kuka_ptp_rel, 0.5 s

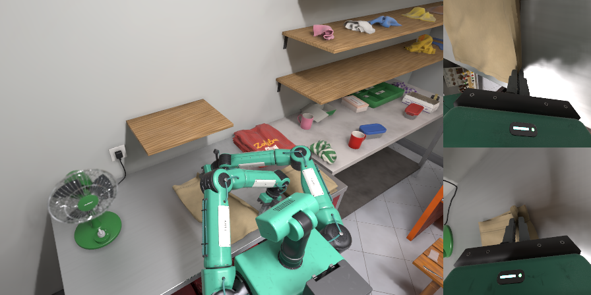R joints 106 22 -112 82 -92 37 -110, 774 -13 888, 54 41 -74, 7 -89 -45, 8. L joints 125 -19 -112 86 -49 88 -86, 395 -152 886, -4 41 -91, 7 -91 -41, 2. Torso joints 463. Base. Camera -277 445 1974, 69 -38 -61, -48 -88 1

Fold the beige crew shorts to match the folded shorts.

R: PTP_REL {A1 -0.15, A2 0.04, A3 -0.06, A4 0.07, A5 -0.30, A6 -0.38, A7 0.18}
R: GRIP(8.1)
L: PTP_REL {A1 -0.29, A2 -0.04, A3 0.12, A4 -0.10, A5 -0.25, A6 0.13, A7 0.15}
L: GRIP(1.2)
